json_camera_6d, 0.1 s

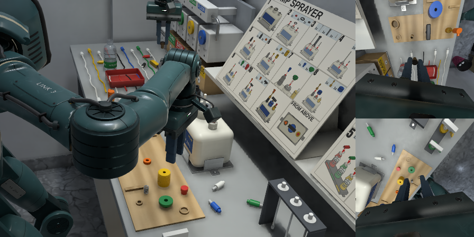R -6 76 874, -7 86 50, -44 43 -79, 28. L -50 -260 1316, -7 86 51, -100 -5 -6, 14. Base. Camera 689, 7 -86 -50
{"right": {"position": [-0.006, 0.076, 0.874], "rotation": [0.895, 0.278, -0.349, -0.441, 0.426, -0.790], "gripper": 0.028}, "left": {"position": [-0.050, -0.260, 1.316], "rotation": [0.024, 0.515, -0.857, -0.997, -0.046, -0.056], "gripper": 0.014}, "base": [0.000, 0.000, 0.000]}

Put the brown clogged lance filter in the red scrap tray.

{"right": {"position": [-0.006, 0.073, 0.871], "rotation": [0.883, 0.289, -0.369, -0.464, 0.419, -0.781], "gripper": 0.028}, "left": {"position": [-0.081, -0.275, 1.367], "rotation": [0.024, 0.517, -0.855, -0.997, -0.049, -0.058], "gripper": 0.009}, "base": [0.000, 0.000, 0.000]}
